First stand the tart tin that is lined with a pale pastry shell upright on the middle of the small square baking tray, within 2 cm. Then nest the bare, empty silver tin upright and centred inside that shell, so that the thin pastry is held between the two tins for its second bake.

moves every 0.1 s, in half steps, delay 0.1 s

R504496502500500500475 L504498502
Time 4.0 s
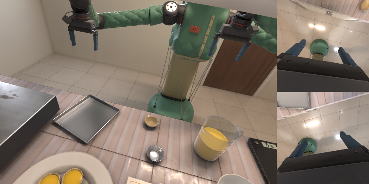C538 R441579433500600500403500524110e435574548 L603561403500600500403500524110e719553398

R517500490e502502479
R542506473498500501500e501490467
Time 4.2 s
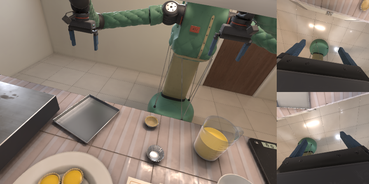C538 R442579433500600500403500524110e435574548 L603561403500600500403500524110e719553398

R564510455496500501500e502486457
R580514443494500502500e503482449
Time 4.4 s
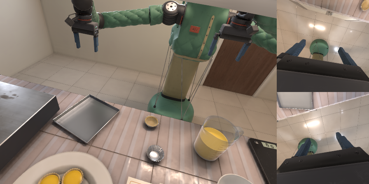C538 R446580429500600500403500524085e435572546 L603561403500600500403500524110e720553398

R590518436494500502500e506484437
R593520434494500502500e513502425 L501496502
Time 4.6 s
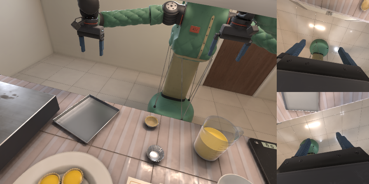C538 R455582422499600498403500524085e435570542 L603561403500600500403500524110e719553398

R590518436493500500500e518512421
R592520432493500500500e519512420
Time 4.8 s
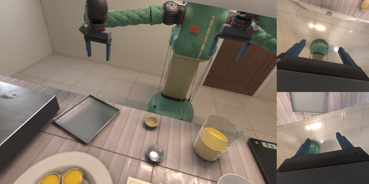C538 R464585415498600496403499524085e436569536 L603561403500600500403500524110e719553398

R589516435493500500500e524516417
R593520434494500502500e531530409
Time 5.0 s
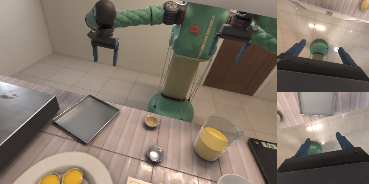C538 R472587408498600494403500524085e437570529 L603561403500600500403500524110e719553398

R595520433494500502500e536534408
R592520432494500502500
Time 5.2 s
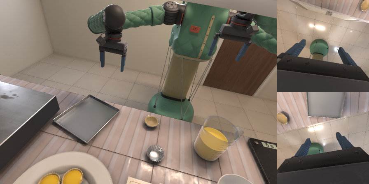C538 R482589401497600492403499524085e440572520 L603561403500600500403500524110e719553398

R589518435493500500500
R591520435493500500500
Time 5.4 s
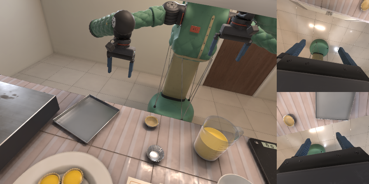C538 R491592394497599490403500525085e443575512 L603561403500600500403500524110e719553398

R590522436494500502500
R591526435494498502500
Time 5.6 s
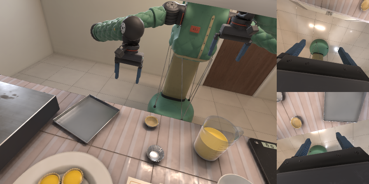C538 R500594387497599488403500525085e448578504 L603561403500600500403500524110e719553398

R588532437494500502500
R582538442494500502500e551526430
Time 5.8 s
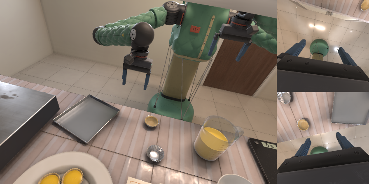C538 R509597380496599486403500524085e452580495 L603561403500600500403500524110e719553398

R570542450496500501500e544524444
R560544457
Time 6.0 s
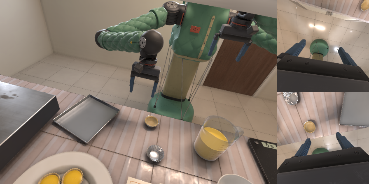C538 R517602374495599485403499524085e457583489 L603561403500600500403500524110e719553398

R552546466497500500500
R544544472
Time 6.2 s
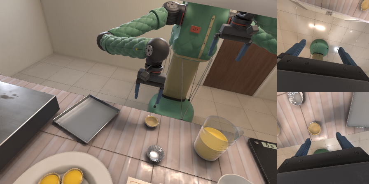C538 R523607370496599484403500524085e461585484 L603561403500600500403500524110e719553398

R534538478
R527532483
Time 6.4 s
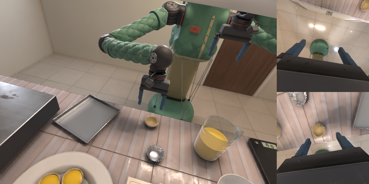C538 R527611367496599483403500524085e464587481 L603561403500600500403500524110e719553398

R522526487
R517520490
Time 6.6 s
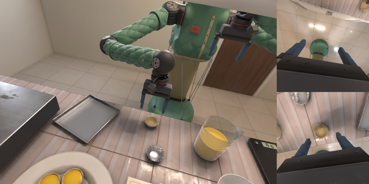C538 R529615365496599483403500524085e466589479 L603561403500600500403500524110e719553398

R511512495
R506504498
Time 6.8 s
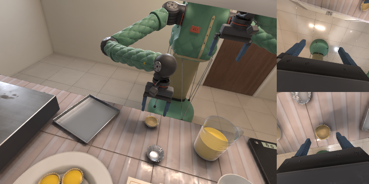C538 R530617364496599483403500524085e468591478 L603561403500600500403500524110e719553398

hold
hold
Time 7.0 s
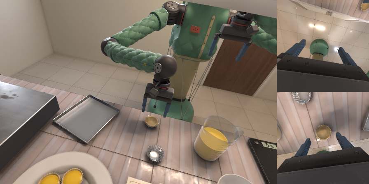C538 R531618364496598483403500524085e468591478 L603561403500600500403500524110e719553398

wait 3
R502494503
hold
R504494502
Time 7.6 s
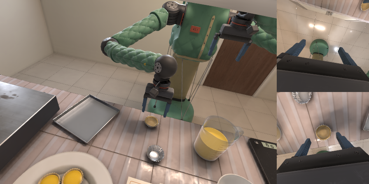C538 R531618364496598483403500524085e468591478 L603561403500600500403500524110e719553398

R504496502
hold
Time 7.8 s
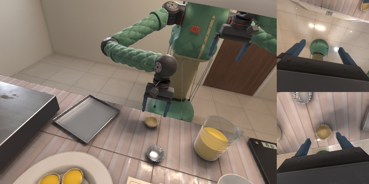C538 R531617364496598483403500524085e468591478 L603561403500600500403500524110e719553398

R501500502
R499516498
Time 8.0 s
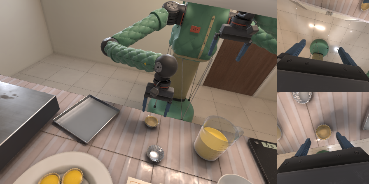C538 R531617364496598483403500524085e468591478 L603561403500600500403500524110e719553398

R498534497
R499544496
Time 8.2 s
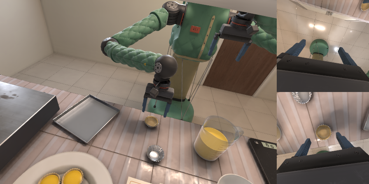C538 R531619364496598483403500524085e468591478 L603561403500600500403500524110e719553398

R498542494
R499534496
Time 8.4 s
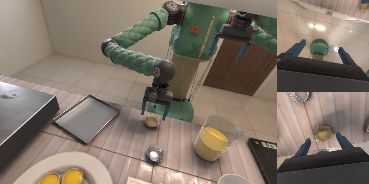C538 R530625363496599483403500524085e469594479 L603561403500600500403500524110e719553398

R500526497
R502516496
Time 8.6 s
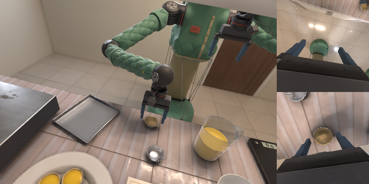C538 R530628362496599483403500524085e469595479 L603561403500600500403500524110e719553398

R500510497498500501497
R502506499
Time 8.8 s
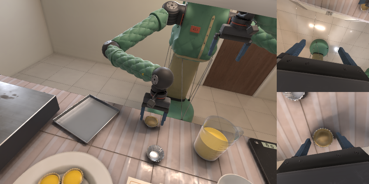C538 R530630362496599483403500524085e469596479 L603561403500600500403500524110e719553398

R501502502
R501500502500500500497
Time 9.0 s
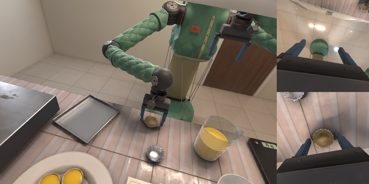C538 R530631362496598483403500524082e470597479 L603561403500600500403500524110e719553398

hold
R501496502500500500497
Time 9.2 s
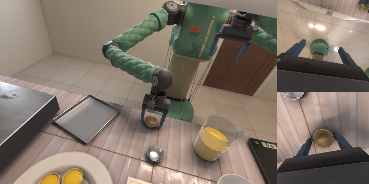C538 R530631362496598483403500524079e470597479 L603561403500600500403500524110e719553398

hold
R502496503500500500497
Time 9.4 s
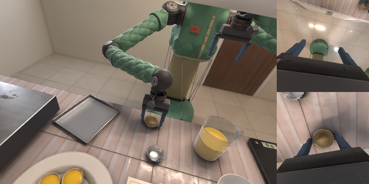C538 R530631362496598483403500524076e470597479 L603561403500600500403500524110e719553398

Re506496491
R501498502500500500497
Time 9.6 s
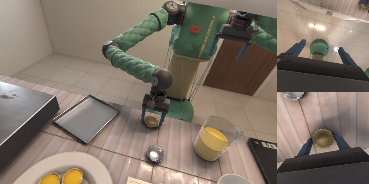C538 R530631362496598483403500524073e469597479 L603561403500600500403500524110e719553398

hold
R503498500500500500497
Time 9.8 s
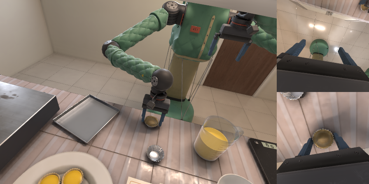C538 R530631362496598483403500524070e469596479 L603561403500600500403500524110e719553398

hold
R503496500500500500497
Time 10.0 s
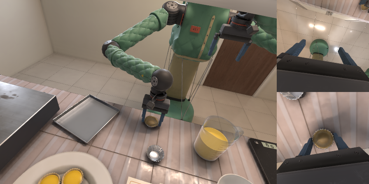C538 R530632362496598483403500524068e469596479 L603561403500600500403500524110e719553398

R501496502
R501496502500500500497
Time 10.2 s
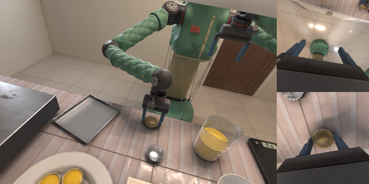C538 R530631362496598483403500524067e469596479 L603561403500600500403500524110e719553398

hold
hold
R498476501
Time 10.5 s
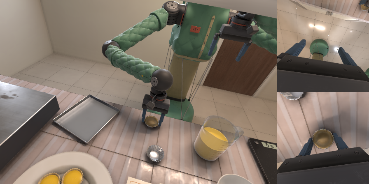C538 R530631362496598483403500524067e469596479 L603561403500600500403500524110e719553398

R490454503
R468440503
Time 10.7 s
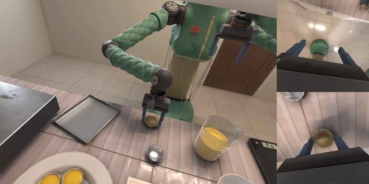C538 R529629362496598483403500524067e469595479 L603561403500600500403500524110e719553398

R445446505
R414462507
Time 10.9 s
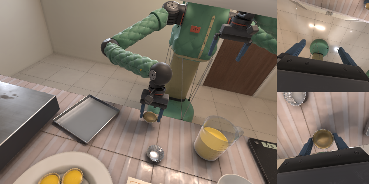C538 R525623362496598483403500524068e468593479 L603561403500600500403500524110e719553398

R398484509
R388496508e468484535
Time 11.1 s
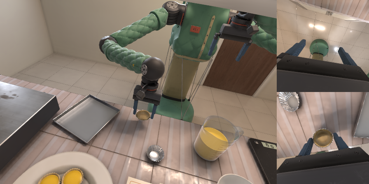C538 R516620363496598483403500524068e464591482 L603561403500600500403500524110e719553398

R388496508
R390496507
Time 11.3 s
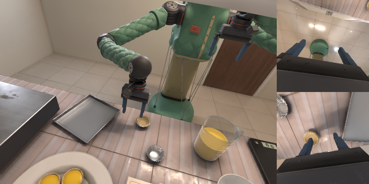C538 R504621363496599483403500524068e460589487 L603561403500600500403500524110e719553398

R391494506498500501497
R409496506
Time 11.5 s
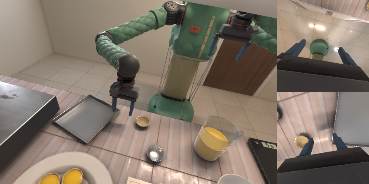C538 R493620364496598483403500524064e457587491 L603561403500600500403500524110e719553398

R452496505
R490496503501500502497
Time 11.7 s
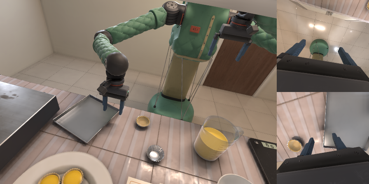C538 R484620365496598483403500524061e455586495 L603561403500600500403500524110e719553398

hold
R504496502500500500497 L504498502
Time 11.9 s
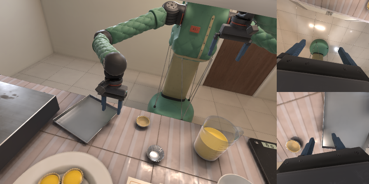C538 R484620365496598483403500524058e454586495 L603561403500600500403500524110e719553398

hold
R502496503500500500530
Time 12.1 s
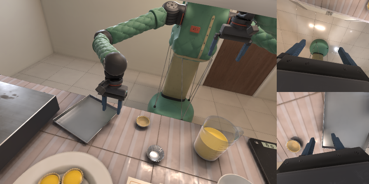C538 R484620365496598483403500524055e454586495 L603561403500600500403500524110e719553398

R520496501
R548498498
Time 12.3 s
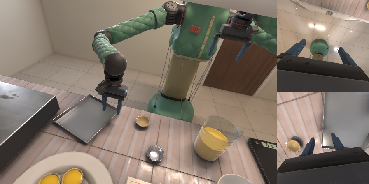C538 R484620365496598483403500524057e454586495 L603561403500600500403500524110e719553398

R574500497
R588500496
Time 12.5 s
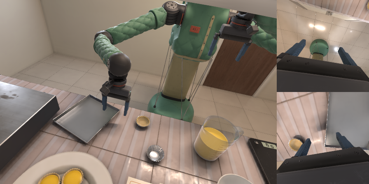C538 R492621364496598483403500524085e456587493 L603561403500600500403500524110e719553398

R589500498
R585500499
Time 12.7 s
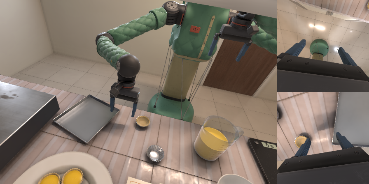C538 R499621364496598483403500524085e457588491 L603561403500600500403500524110e719553398

R573500499e527510466
R566500500
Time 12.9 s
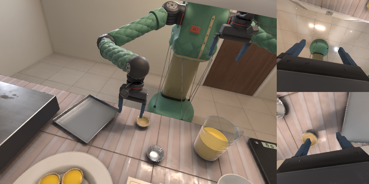C538 R507621363496598483403500524085e460590488 L603561403500600500403500524110e719553398

R558498498
R549498500
